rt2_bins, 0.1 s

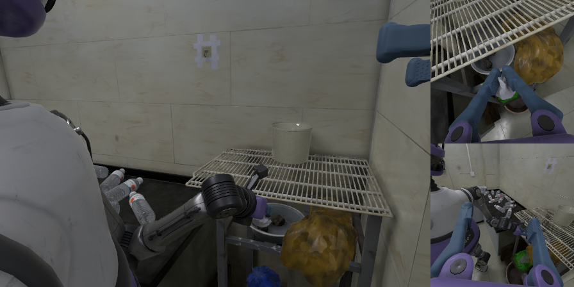R 423 -108 1291, -35 93 -7, 92 33 -23, 100. L 499 231 936, 75 39 -53, 49 -87 4, 3. Camera 148 -276 1287, 38 88 -27, 92 -40 -2

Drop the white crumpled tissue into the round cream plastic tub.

0 128 128 128 128 128 128 0 132 131 144 126 133 124 249
